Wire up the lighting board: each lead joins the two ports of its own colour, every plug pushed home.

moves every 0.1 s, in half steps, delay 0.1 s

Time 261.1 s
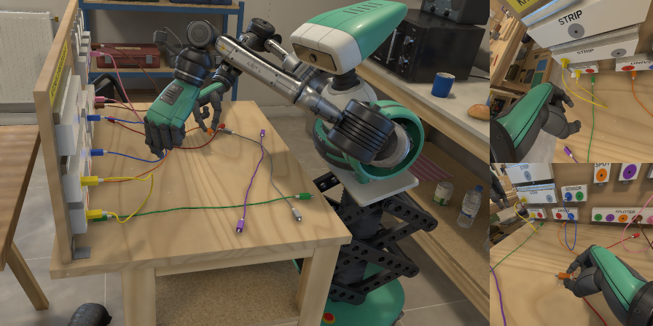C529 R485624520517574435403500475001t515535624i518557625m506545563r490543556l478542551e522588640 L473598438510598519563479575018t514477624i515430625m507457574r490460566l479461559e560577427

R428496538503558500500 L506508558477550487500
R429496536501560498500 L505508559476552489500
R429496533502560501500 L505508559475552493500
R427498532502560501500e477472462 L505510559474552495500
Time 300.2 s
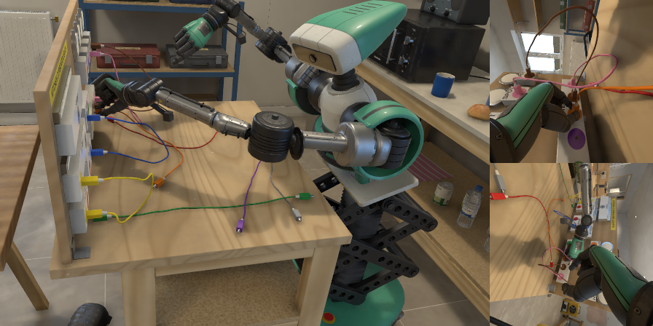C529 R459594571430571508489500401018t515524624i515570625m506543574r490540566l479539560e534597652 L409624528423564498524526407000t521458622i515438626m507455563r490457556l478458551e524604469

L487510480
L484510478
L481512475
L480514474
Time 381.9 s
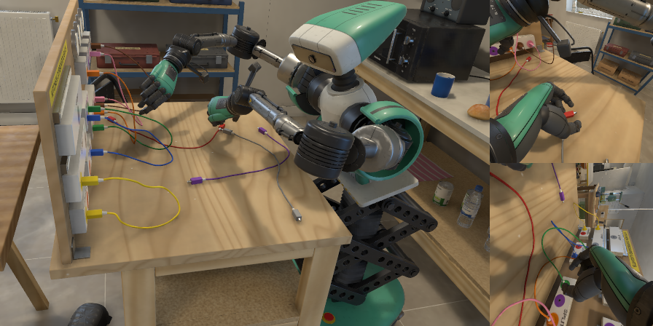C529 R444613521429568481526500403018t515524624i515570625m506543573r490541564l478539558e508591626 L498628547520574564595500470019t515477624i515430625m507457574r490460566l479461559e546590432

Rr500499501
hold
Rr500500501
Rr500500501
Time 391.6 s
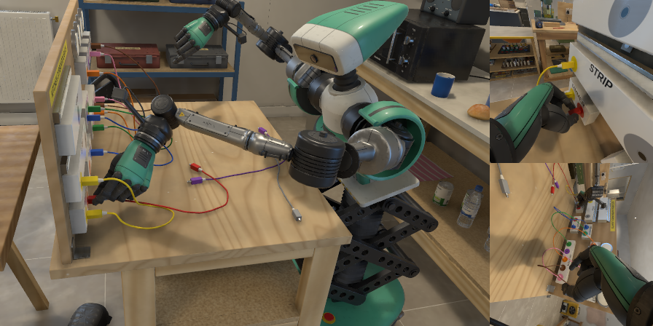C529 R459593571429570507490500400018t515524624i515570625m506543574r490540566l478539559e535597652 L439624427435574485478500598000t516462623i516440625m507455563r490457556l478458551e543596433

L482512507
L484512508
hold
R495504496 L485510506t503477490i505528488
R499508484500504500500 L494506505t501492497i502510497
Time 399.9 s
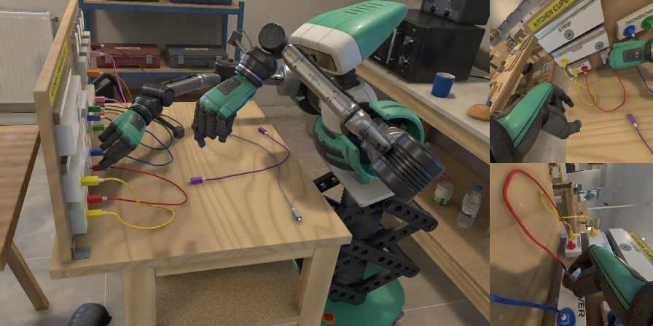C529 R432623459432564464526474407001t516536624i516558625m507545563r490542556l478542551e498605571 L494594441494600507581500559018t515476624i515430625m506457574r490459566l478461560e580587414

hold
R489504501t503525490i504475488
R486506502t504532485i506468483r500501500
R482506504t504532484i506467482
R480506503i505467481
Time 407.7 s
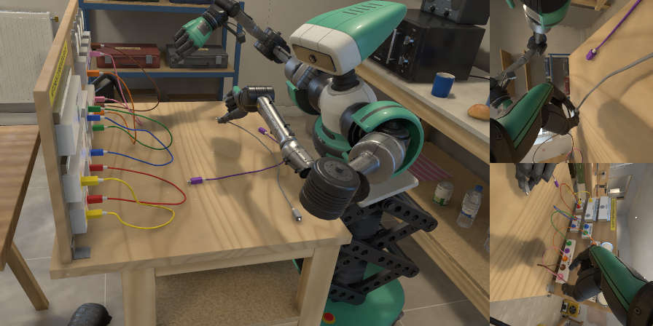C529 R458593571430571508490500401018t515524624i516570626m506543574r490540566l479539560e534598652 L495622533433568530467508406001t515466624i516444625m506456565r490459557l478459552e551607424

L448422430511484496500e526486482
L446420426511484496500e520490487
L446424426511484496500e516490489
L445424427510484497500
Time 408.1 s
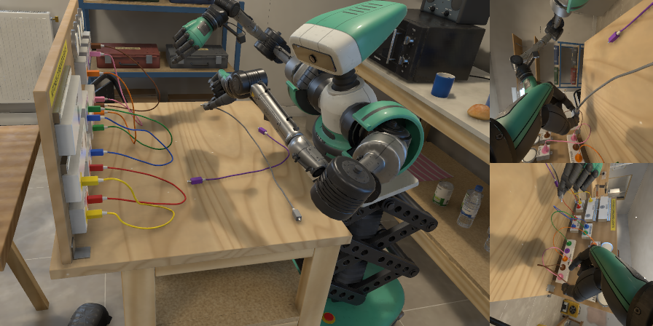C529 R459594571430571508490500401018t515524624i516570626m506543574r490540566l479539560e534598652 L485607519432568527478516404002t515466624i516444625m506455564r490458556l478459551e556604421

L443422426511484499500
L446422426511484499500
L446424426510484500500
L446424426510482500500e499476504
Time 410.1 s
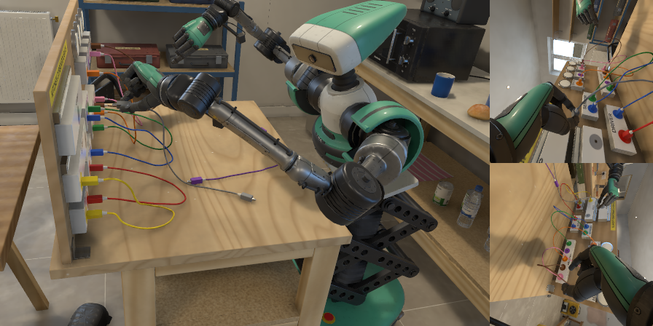C529 R458593571430571508490500401018t515524624i516570626m506543574r490540566l479539560e534598652 L447588456421560515519546413002t515466624i516444625m506455564r490458556l478459551e559606419

L473572476504494501500e500534500
L469550481e489522507
L473528486503496500500
L476514492
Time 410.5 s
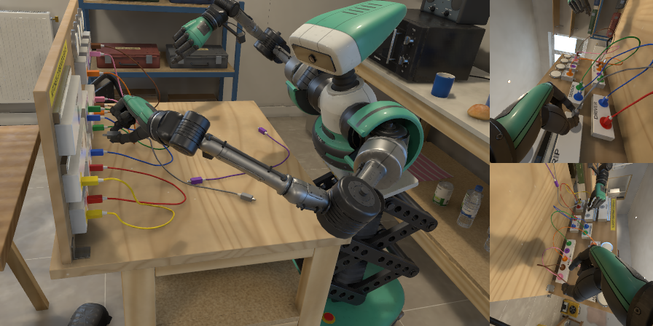C529 R458593571430571508490500401018t515524624i516570626m506543574r490540566l479539560e534598652 L442601451420559514521548415002t515466624i516444625m506455564r490458556l478459551e560613418

L484504495502498501500
hold
hold
hold
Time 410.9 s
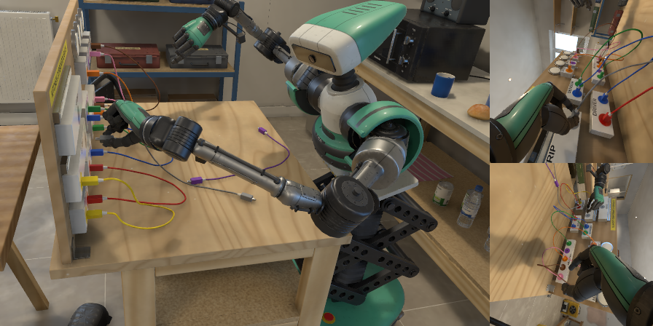C529 R458593571430571508490500401018t515524624i516570626m506543574r490540566l479539560e534598652 L439602450420559514522550416002t515466624i516444625m506455564r490458556l478459551e557614419

hold
L500500500
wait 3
L493498499501496498500
L485496496500494497500
L481496495500496497500
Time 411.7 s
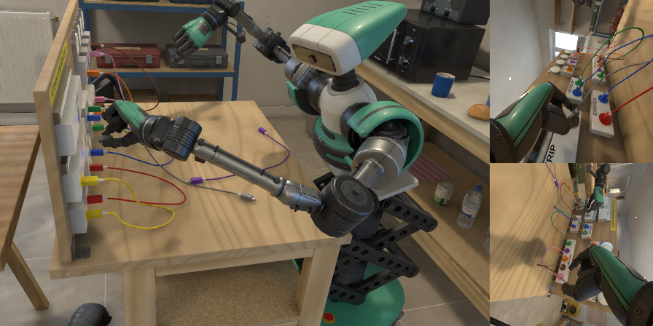C529 R459593571430571508490500401018t515524624i516570626m506543574r490540566l479539560e534598652 L437602450420559512524550417002t515466624i516444625m506455564r490458556l478459551e556614420

L485498496
L487502497
L488500496
L488500496
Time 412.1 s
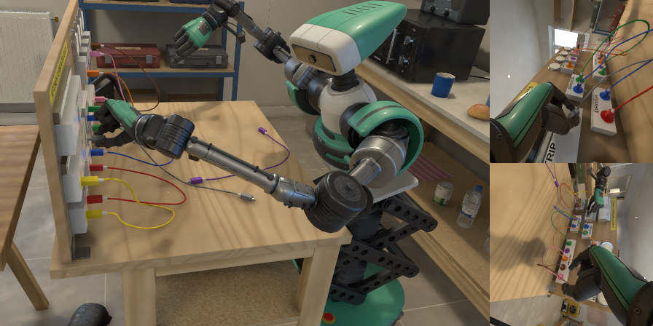C529 R458593571430571508490500401018t515524624i516570626m506543574r490540566l479539560e534598652 L434602449421560512525549417002t515466624i516444625m506455564r490458556l478459551e554613422

L488502496
hold
L494504495
hold
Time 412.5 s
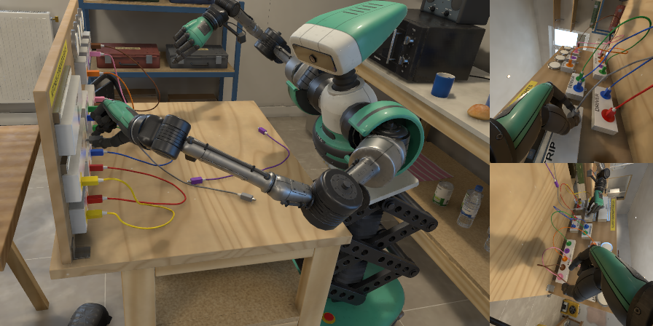C529 R459593571430571508490500401018t515524624i516570626m506543574r490540566l479539560e534598652 L434602449421560512525549417002t516466624i516444625m506455564r490458556l478459551e552613423

hold
hold
L491504495t503474489i505525488r500499500
L486506492t504466484i507532482
L483508489t504466483m500500499
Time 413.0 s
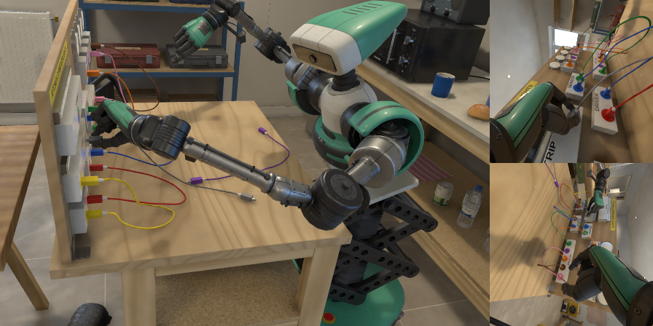C529 R459593571430571508490500401018t515524624i516570626m506543574r490540566l479539560e534598652 L433602448421560512524549417001t516466624i516444625m506455564r490458556l478459551e552613423

L483510487i507533481
L481512485l500499499
L479514484
Li507535480
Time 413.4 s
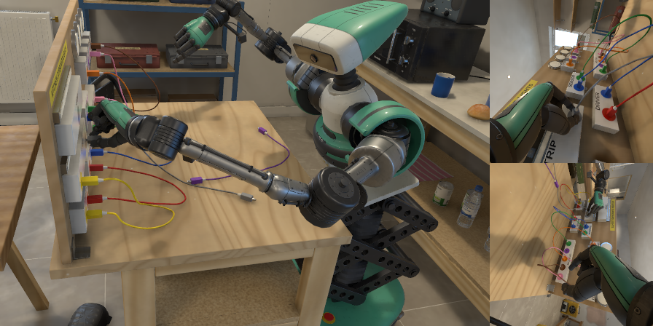C529 R459593571429570508490500401018t515524624i516570626m506543574r490540566l479539560e534598652 L432602448421559513524549416000t517464623i516443626m506455563r490457556l478458551e550613425

hold
hold
L495506494t502475490i505528487
L502500501t500491498i501510497
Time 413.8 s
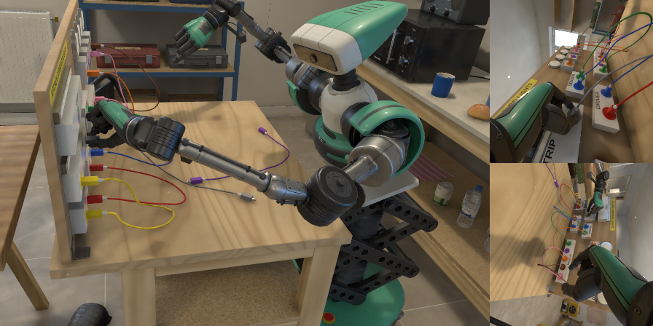C529 R459593571429570508490500401018t515524624i516570626m506543574r490540566l479539560e534598652 L432603448421560513524550416000t517464623i516443626m506455563r490457556l478458551e550613425

L502500501t500501500i500499500
L503498500
L510494500t501501499i500498499
L522486502t501502499i500499499e522492484
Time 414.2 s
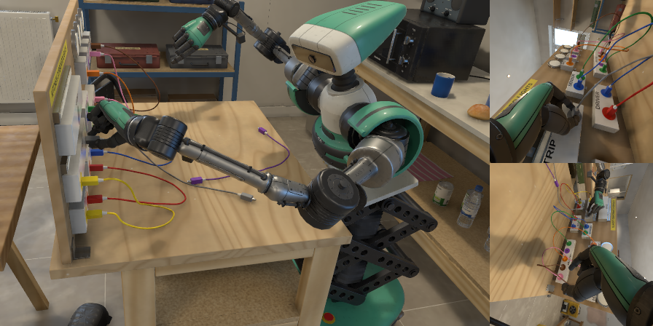C529 R458593571430571508490500401018t515524624i516570626m506543574r490540566l479539560e533598652 L432602448421560512525549417003t516466624i516440626m506455563r490457556l478458551e551613424

L543478503500498500500t500505500i499494500m500500502r500501501l500501501e539490472
L558472504500494500500t499512501i499489500r500500503l501503503e557486463
L565482507497482498500t499509501i499491500m500501507r500501504l500501504e570484458
L563494511494472495500t499505501m500501504r500503505l501502504
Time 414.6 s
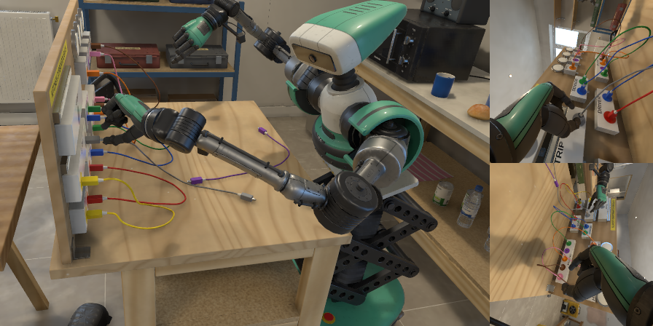C529 R459593571430571508490500401018t515524624i516570626m506543574r490540566l479539560e534598652 L441598448420560509528549417015t516474624i515433626m506455565r490458558l478460552e558611419

L557506514491462495500m500501507r500502506l501501505
L555516514491456495500m500500505l500500503
L553522516489452494500m500500505r500499503l500499503
L552522518491450493500r500500502l500500502
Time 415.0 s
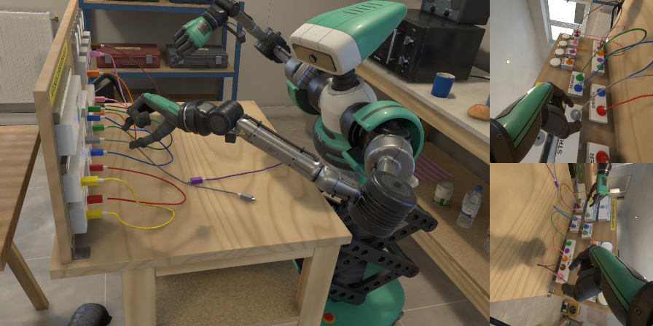C529 R459593571430571508490500401018t515524624i516570626m506543574r490540566l479539560e534598652 L452600450423562483551543425018t515476624i515430625m506457572r490460564l478461557e573606412

L551520516491448493500
L550520514491446493500
L550520511491444493500
L550520511492442491500
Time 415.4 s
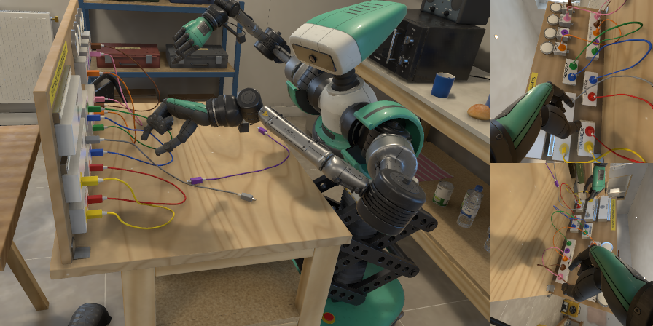C529 R458593571430571508490500401018t515524624i516570626m506543574r490540566l479539560e534598652 L463605452438563454576536446018t515476624i515430625m506456574r490460566l478461559e576604411

L550520511493442489500
L550520511491444488500e437478529
L548520510493444487500e433476534
L549520508493444487500e431478540
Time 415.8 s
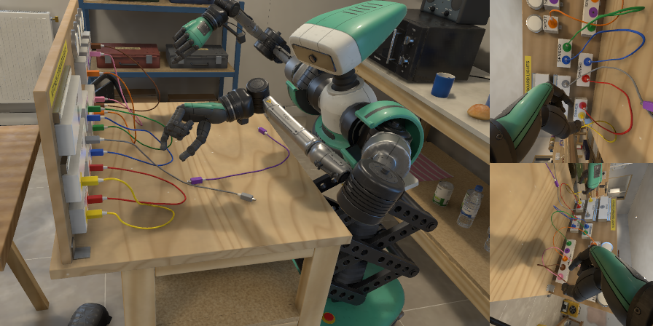C529 R458593571430571508490500401018t515524624i516570626m506543574r490540566l479539560e534598652 L474609453464563432593529478018t515476624i515430625m506456574r490460566l478461559e567601415

L548522507495444486500e435480541
L544520509497448488500e444468543
Re498502499 L541520509497450488500e465416549
L542520505498452486500e488372559
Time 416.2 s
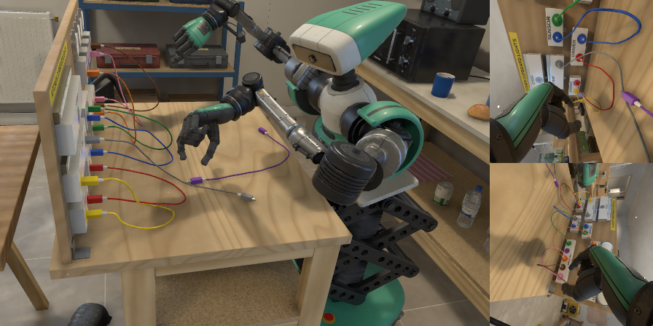C529 R458593571430571508490500401018t515524624i516570626m506543574r490540566l479539560e534598652 L485613454495564423597522512018t515476624i515430625m506456574r490460566l478461559e555597422

L544514499497450488500e502358570
L548516500500446487500e499382580
L550520501501444488500e496406583
L549520502504442488500e496426580
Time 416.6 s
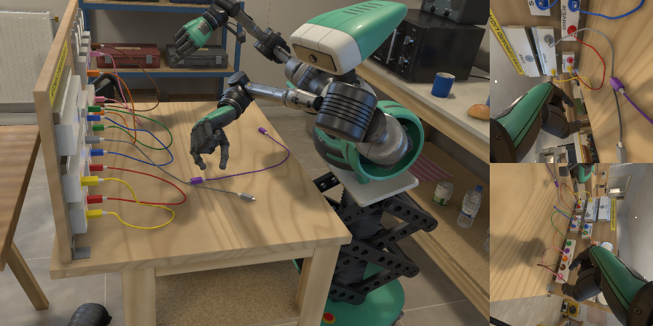C529 R459593571430571508489500401018t515524624i516570626m506543574r490540566l479539560e533598652 L495617456526562426589514544018t515476624i515430625m506456574r490460566l478461559e554572435

L550520501504444488500e495444572
L549520502506444489500e494460564
L547522501505444491500e494472554
L540528501505448491500e487488543
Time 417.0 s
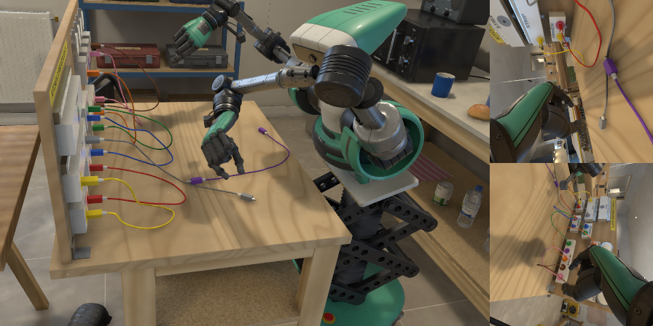C529 R459593571430571508490500401018t515524624i516570626m506543574r490540566l479539560e533598652 L506621457556561445566507575018t515476624i515430625m506456574r490460566l478461559e553560449

L530532500505454491500e482500529
L518532499505466494500e482508517
L508526499504478495500e484510508
L503514500502490497500
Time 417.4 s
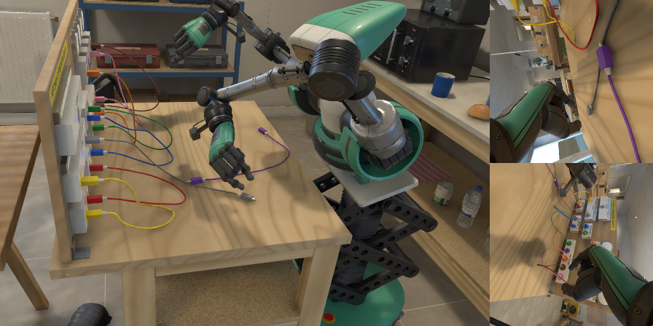C529 R458593571430571508490500401018t515524624i516570626m506543574r490540566l479539560e533598652 L512628458573559466541501591018t515476624i515430625m506456574r490460566l478461559e549559456

L500504500
hold
hold
hold
L502518494502500501500t500495500i500505500
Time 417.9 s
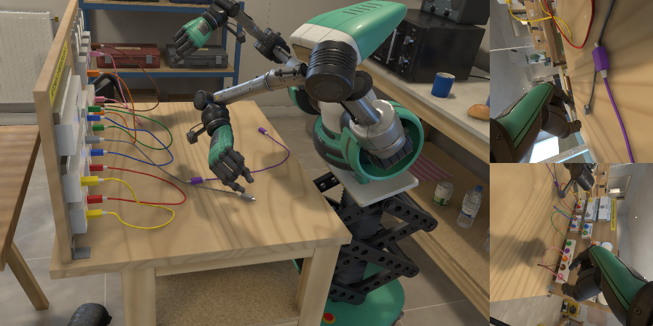C529 R458593571430571508490500401018t515524624i516570626m506543574r490540566l479539560e533598652 L512629458574558467540500592018t515476624i515430625m506456574r490460566l478461559e549560457

L505536491
L505538491t500495500i500505500
L501526496t499495500i500505500
L500514500i500505500
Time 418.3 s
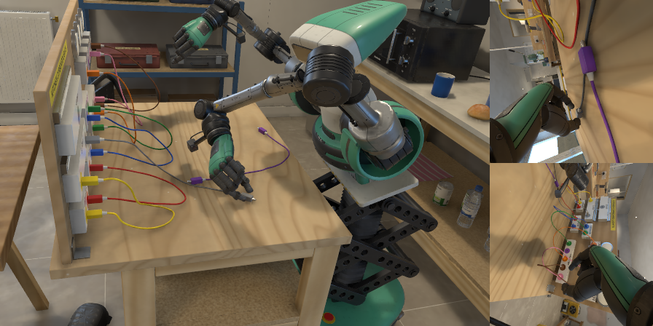C529 R458593571430571508490500401018t515524624i516570626m506543574r490540566l479539560e533598652 L512635456574559468540500592010t515471624i515435626m507456574r490460566l478461559e547562455

Lt500496500i501506500
Lt500495500i501506500
Lt500495500i500506500
Lt500495500i500506500
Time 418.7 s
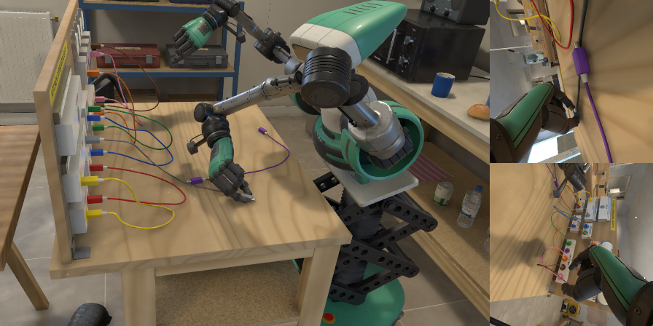C529 R458593571430571508490500401018t515524624i516570626m506543574r490540566l479539560e533598652 L512636456574559468540500592003t515467625i516441626m506456574r490460566l478461559e547563455

Lt501494498i501507498
Lt501488495i502513494m500500497r500500497l501500498
Lt502482493i503518492
Lm500500497r500500497l501499497
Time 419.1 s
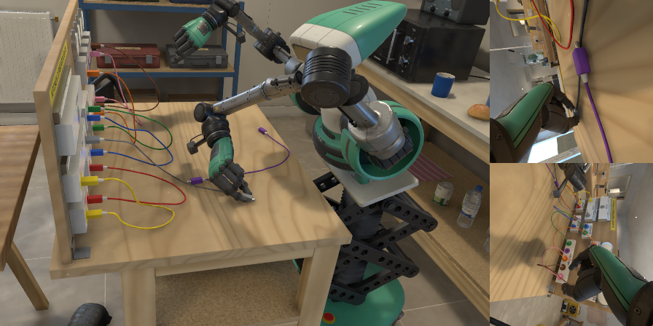C529 R458593571430571508490500401018t515524624i516570626m506543574r490540566l479539560e533598652 L512636456574559468540500592001t515466624i516443625m506456573r490460564l479461558e547563455

Lt502481494m500500497r500500497l501499497
Lm500500497
L500494500500502500500m500500497r500500497l500500498
L502482501499506502500m500500497r500500497l500500498
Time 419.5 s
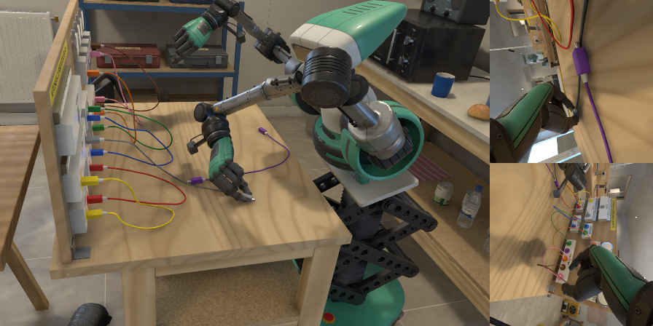C529 R458593571430571508490500401018t515524624i516570626m506543574r490540566l479539560e533598652 L512636456574559468540500592001t515465624i516443625m507456569r490460561l479460555e547563455

L497464500499516502500
L493448499499526502500m500500497r500499497l500499498e532468504
L481442495496538502500
L471446492495546504500m500500497l500499498
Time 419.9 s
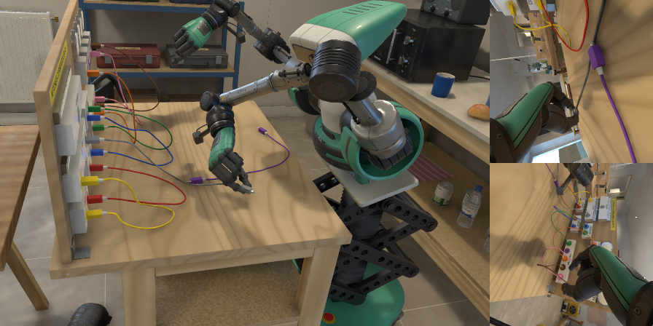C529 R458593571430571508490500401018t515524624i516570626m506543574r490540566l479539560e533598652 L511628456569559458552501586001t515465624i516443625m507456566r490459558l478459553e550559455

L460450489495554504500e533490470
L454454487498556503500m500499498r500499499l500499499e529506446
L454456485498558503500e530518432
L454456485498558506500e535524429
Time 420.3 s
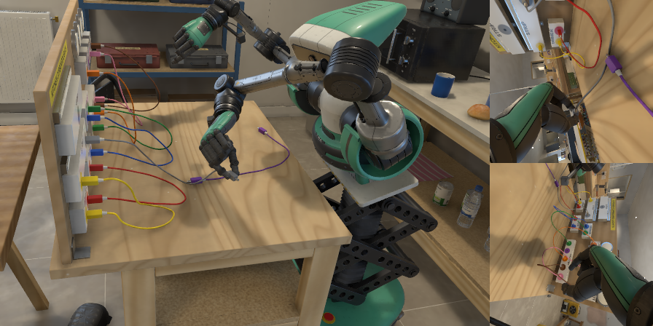C529 R458593571430571508490500401018t515524624i516570626m506543574r490540566l479539560e533598652 L502618453547559435579505561001t514465624i516443625m507455563r490459557l478458551e557556450

L455458486498560506500r499498499e538532425
L454458485498558506500e540540422
L455456483499558507500e544548420
L456458481499558507500e546560421
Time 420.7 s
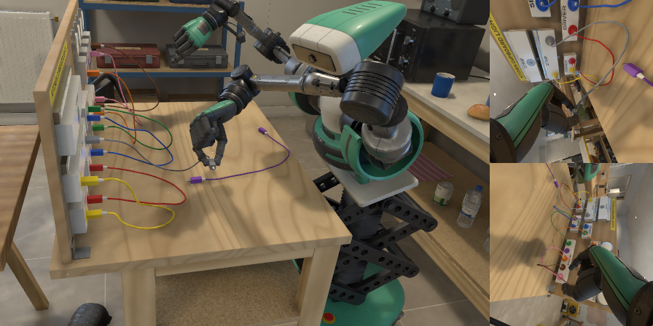C529 R458593571430571508490500401018t515524624i516570626m506543574r490540566l479539560e533598652 L490608448511560420597510520001t514465624i516443625m507455563r490457556l478458551e566565432

L455456480501560506500e550566425
L455458480501560506500e548574431
L455456480502560507500e549574440
L453458479502558507500e545568451
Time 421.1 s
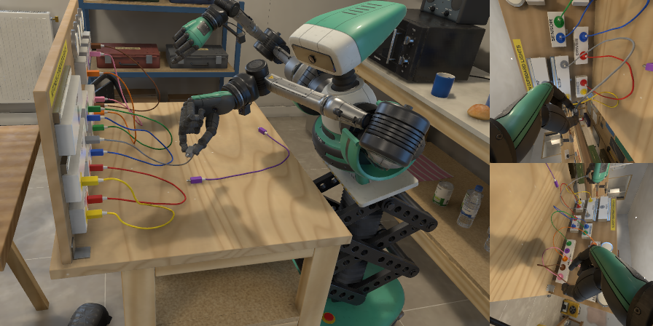C529 R458593571430571508490500401018t515524624i516570626m506543574r490540566l479539560e533598652 L481600445480559422598514485001t514465624i516443625m507455563r490457556l478458551e573575421

L453458476504558508500
L452456478505558506500
L453456476505560506500
L453456476505560506500
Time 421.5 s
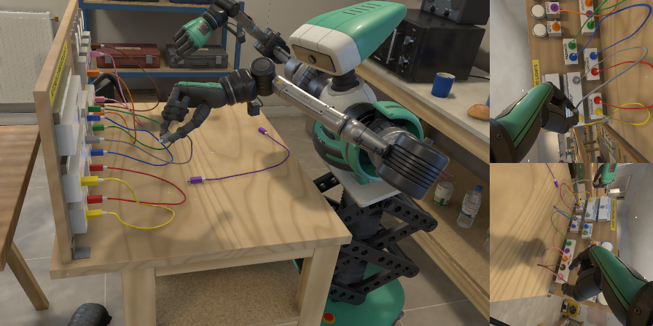C529 R458593571430571508490500401018t515524624i516570626m506543574r490540566l479539560e533598652 L471591440449559437584518449001t514465624i516443625m507455563r490457556l478458551e582586414

L451456475506560505500
L450454474506558505500
L447454474508556506500
L445460473508554506500
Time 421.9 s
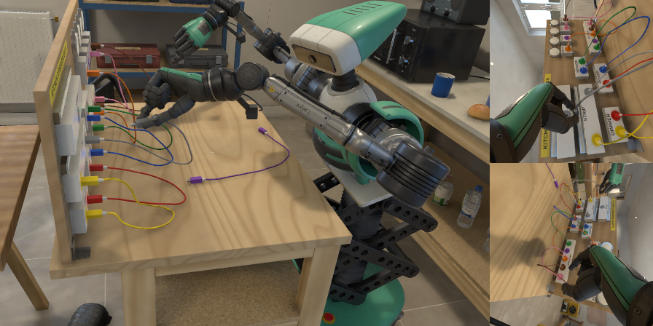C529 R459593571430571508490500401018t515524624i516570626m506543574r490540566l479539560e533598652 L459582436426558467553522418001t514465624i516443625m507455563r490457556l478458551e580589413

L443470476506548505500
L440484479502538504500e424498530
L447496484502526504500
L461500488500514503500t503482493
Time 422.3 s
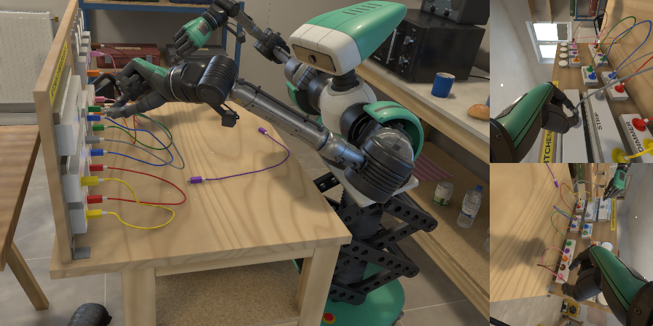C529 R458593571430571508490500401018t515524624i516570626m506543574r490540566l479539560e533598652 L448578432419557489530525408001t514465624i516443625m507455563r490457556l478458551e569590416

L478504493
L490500497499502502500
hold
hold
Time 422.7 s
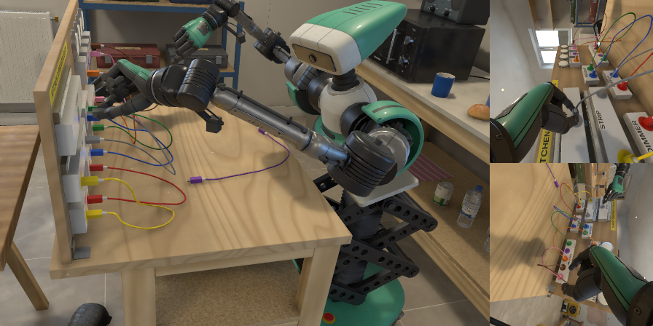C529 R458593571430571508490500401018t515524624i516570626m506543574r490540566l479539560e533598652 L444579431418557494525526407001t515465624i516443625m507455563r490457556l478458551e562590420

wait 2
L498502499500494500500
L496504499500488500500
L494504501499484502500
L496502502500484503500
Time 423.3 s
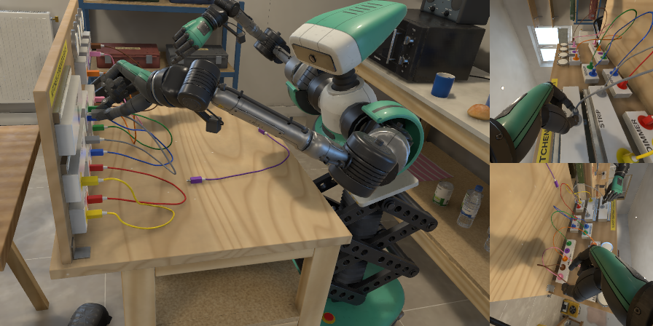C529 R458593571430571508490500401018t515524624i516570626m506543574r490540566l479539560e533598652 L444579431418556490529526408001t515465624i516443625m507455563r490457556l478458551e562590419

L498500503
hold
L500500500
hold
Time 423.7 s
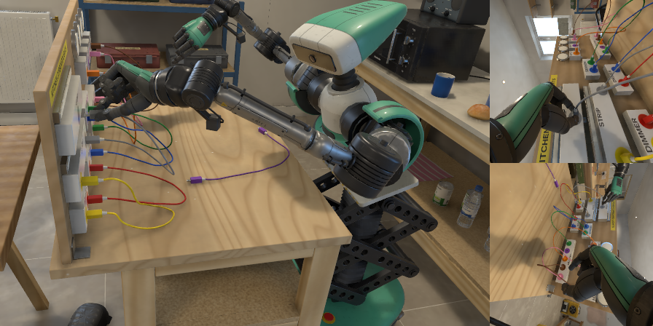C529 R458593571430571508490500401018t515524624i516570626m506543574r490540566l479539560e533598652 L443579431418555485535527410001t515465624i516443625m507455563r490457556l478458551e564590419

hold
hold
L495498496500512497500
L492498494500524497500
